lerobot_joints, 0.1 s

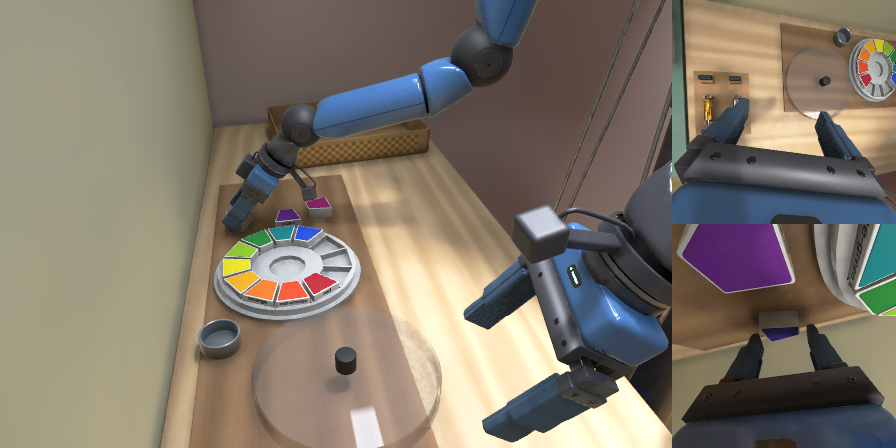R joints 26 9 67 -1 -37 2, 560 -448 43, 57 -29 -77, 45 89 0, 62. L joints 11 -2 114 26 -91 148, 494 197 213, 40 -37 -84, -47 -87 16, 94. Torso joints 816. Base. Camera 726 409 528, -35 -78 -52, -91 42 -3
{"right_j1.pos": 25.6, "right_j2.pos": 8.8, "right_j3.pos": 67.5, "right_j4.pos": -1.1, "right_j5.pos": -36.7, "right_j6.pos": 1.6, "right_grip.pos": 66, "left_j1.pos": 11.1, "left_j2.pos": -2.3, "left_j3.pos": 114.3, "left_j4.pos": 26.1, "left_j5.pos": -90.8, "left_j6.pos": 148.4, "left_grip.pos": 100, "t1.pos": 815.9, "forward.pos": 0.0, "left.pos": 0.0, "turn_left.pos": 0.0}

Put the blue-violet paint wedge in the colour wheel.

{"right_j1.pos": 25.6, "right_j2.pos": 8.9, "right_j3.pos": 67.0, "right_j4.pos": -1.1, "right_j5.pos": -36.4, "right_j6.pos": 1.6, "right_grip.pos": 43, "left_j1.pos": 11.2, "left_j2.pos": -2.3, "left_j3.pos": 114.3, "left_j4.pos": 26.1, "left_j5.pos": -90.8, "left_j6.pos": 148.4, "left_grip.pos": 100, "t1.pos": 815.9, "forward.pos": -0.1, "left.pos": 0.0, "turn_left.pos": 0.0}
